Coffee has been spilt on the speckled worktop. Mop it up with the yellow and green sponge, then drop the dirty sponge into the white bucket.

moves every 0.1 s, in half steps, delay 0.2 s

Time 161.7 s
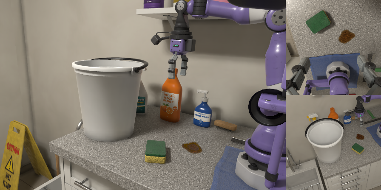C515 R530529416500600500553500585082

hold
R496512495500508500500
R489532488500522500500
R482554481500538500500
R476568474500548500500
R473576472500554500500
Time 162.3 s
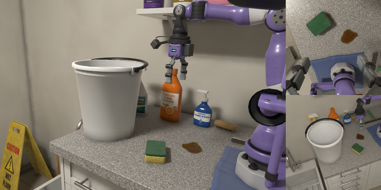C515 R528534415500600500563500578082

R471578471500556500500
R472580469499556502500
R472580469499556502500
R471578471499556502500
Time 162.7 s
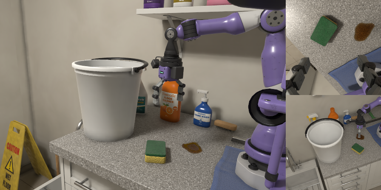C515 R522551409501600500588499547082

R471578471499556502500
R476568474499550502500
R480554479499540502500
R487534487501524503500
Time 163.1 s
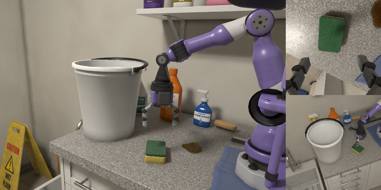C515 R516566403501600500599499511082

R494514494
R498502499500502500500
hold
hold
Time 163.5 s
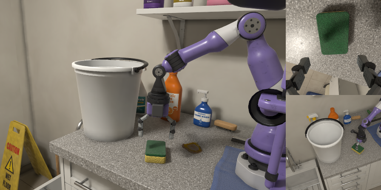C515 R514574400500600500600500491082

R502508508
R502522518
R504540527
R504556527
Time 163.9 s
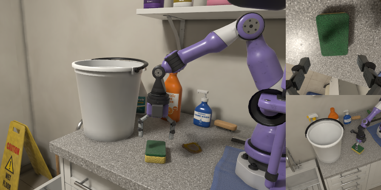C515 R514576401500600500600500491082

R503554521
R502544511500500500460
R502528504
R500512500
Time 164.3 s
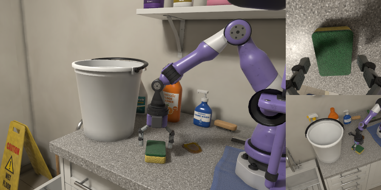C515 R514587406501600500600499491082

R500504500
hold
R500500500
hold
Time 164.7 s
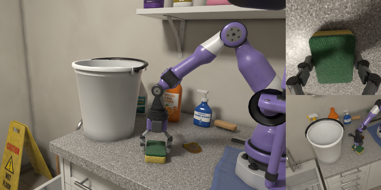C515 R515590406500600500600500491061

hold
hold
R511484502500492500496
R522464503500482500500
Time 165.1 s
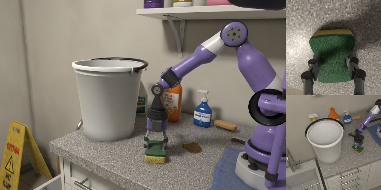C515 R515589406500600500600500491044

R533464505500466500500
R539474507500452500500
R540488508500446500500
R542500509501444498490
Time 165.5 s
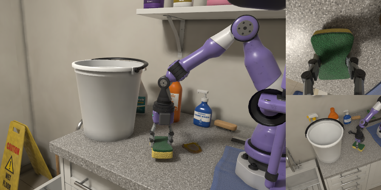C515 R519583407500600500600500506044

R547512510501446498490
R549522509501450498507
R546530507501464498500
R537534506498480499500
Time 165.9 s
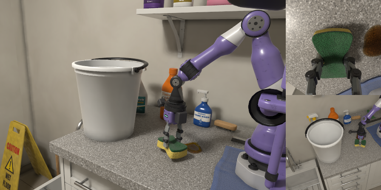C515 R530584409499600500587501550034

R522522503498490499500
R509510501501498498497
hold
hold
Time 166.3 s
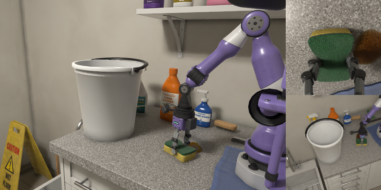C515 R536589410499600500579501562044

hold
hold
R503502499498500499490
R503502499498500499490
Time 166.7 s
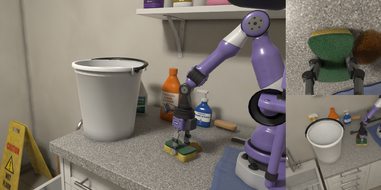C515 R536589410499600500579500562042

R501504498501502498506
hold
hold
R520504513
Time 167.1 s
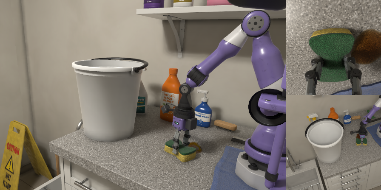C515 R536589410499600500579501562035

R538504526
R545502533
R549502535
R552504537
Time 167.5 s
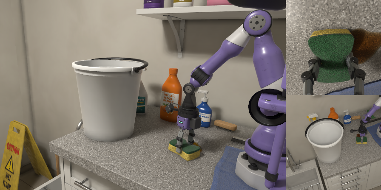C515 R540589413500600500579500562044

R552504537
R553502536
R550502536
R540502541
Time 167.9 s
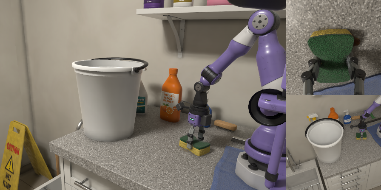C515 R551589421499600500579501562044

R524502543
R493504529
R464504507501500498500
R450502485501500498497
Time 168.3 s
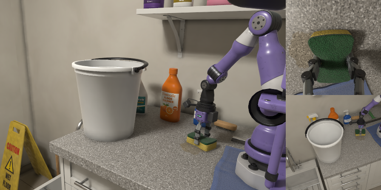C515 R559589430500600500579501561044

R446502469
R446502461
R447502460
R447502460
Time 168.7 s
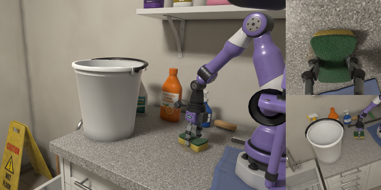C515 R549589426501600501579499562043

R449502461
R452502463
R459504468
R473502479
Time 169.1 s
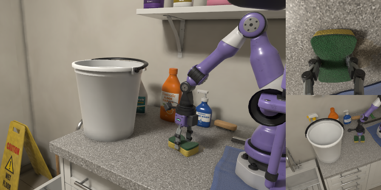C515 R538589418501600501579499562043

hold
hold
hold
R496476499
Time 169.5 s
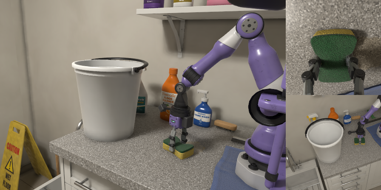C515 R534589414501600500579499562043

R496446499501500503500
R493418503504498505496
R489400505506494506509
R484390509509490508490
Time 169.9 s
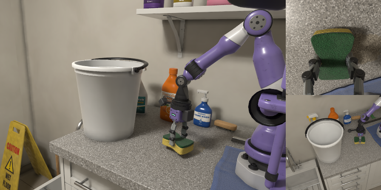C515 R534583414500600501579500562042

R479390513512486511500
R477390513515484513500
R474390514516482516500
R474390514515482517497
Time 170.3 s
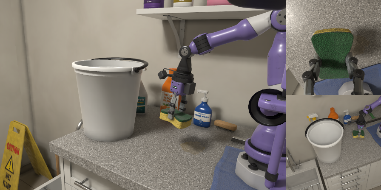C515 R530558417492599508572500569043

R474390514515484517500
R474392514515484517500
R472392517515482517508
R465394520514484519500
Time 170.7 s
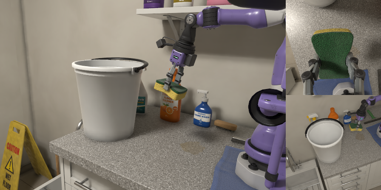C515 R526537419480596517564500577043

R456398523513486521500
R443406531513488523500
R431418538513490523500
R418440546513494521500
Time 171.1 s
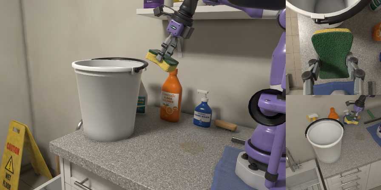C515 R518514424464591523554500584043

R409462552513498521500
R404486553512500522500
R404508553510500521500
R410534551508500517500
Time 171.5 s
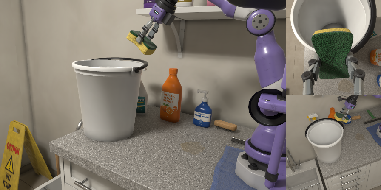C515 R499500435449581530550500587043

R419550545507500514500
R435550536507502512500
R454540525504502508500
R475520512
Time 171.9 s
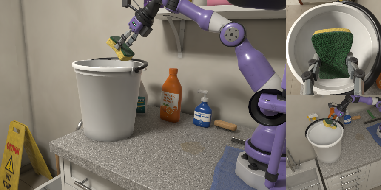C515 R483507445441574533549500587043

R491506503
hold
hold
R500500500500500500539
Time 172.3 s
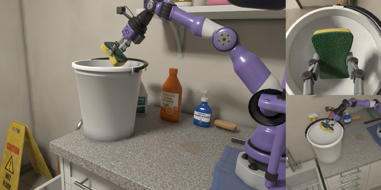C515 R476513448439571535550500587043

hold
hold
hold
hold
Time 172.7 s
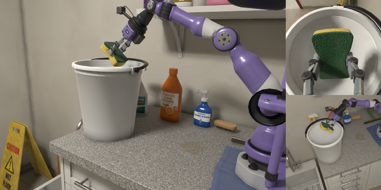C515 R476513448439571535550500587044

hold
R502498497
R516490491498500499500
R531482482496500495500
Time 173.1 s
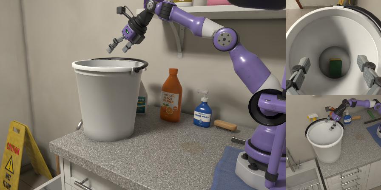C515 R476513448439571535550500587082

R548474472494500491500
R560468465493500488500
R566466463495500487500
R565466464493500486500
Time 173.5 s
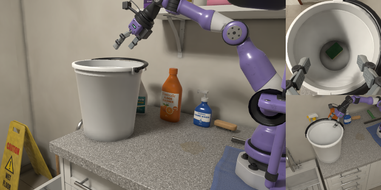C515 R483509444442574533550500587082

R552472470493500488500
R536480479496500492500
R521492487
hold
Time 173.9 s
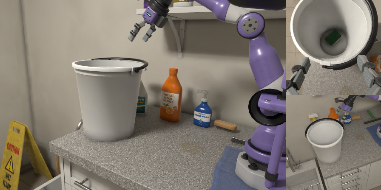C515 R497501436449581530550500587082

R500500500
hold
hold
hold
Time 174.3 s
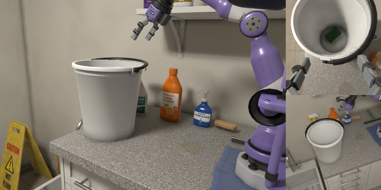C515 R498501435450581529550500587082

hold
hold
hold
hold
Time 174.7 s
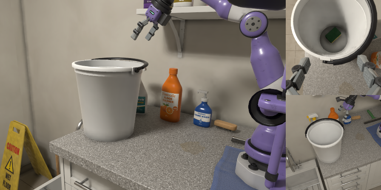C515 R498501435450581529550500587082

hold
hold
hold
hold
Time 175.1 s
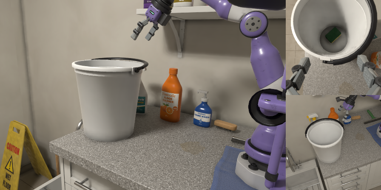C515 R498501435450581529550500587082

hold
hold
hold
hold
